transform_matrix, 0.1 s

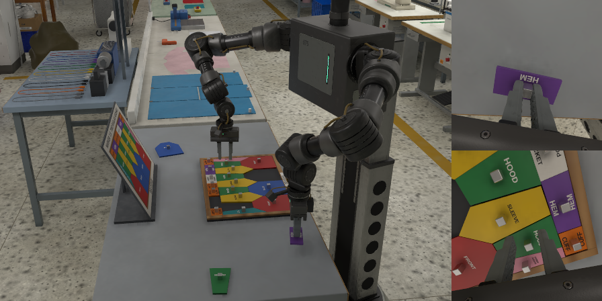R 352 -277 64, 0 0 -100, 89 -45 0, 31. L 367 309 66, 0 0 -100, -47 -88 0, 12. Base. Camera 1076 1434 955, -35 -83 -42, -92 40 -2
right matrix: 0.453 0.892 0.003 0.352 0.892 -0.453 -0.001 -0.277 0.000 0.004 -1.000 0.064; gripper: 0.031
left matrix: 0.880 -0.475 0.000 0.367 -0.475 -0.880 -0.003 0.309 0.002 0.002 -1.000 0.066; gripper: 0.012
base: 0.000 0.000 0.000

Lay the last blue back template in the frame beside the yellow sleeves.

right matrix: 0.621 0.783 0.003 0.378 0.783 -0.621 -0.002 -0.327 0.000 0.004 -1.000 0.063; gripper: 0.032
left matrix: 0.896 -0.444 0.000 0.390 -0.444 -0.896 -0.003 0.245 0.001 0.002 -1.000 0.068; gripper: 0.000
base: 0.000 0.000 0.001
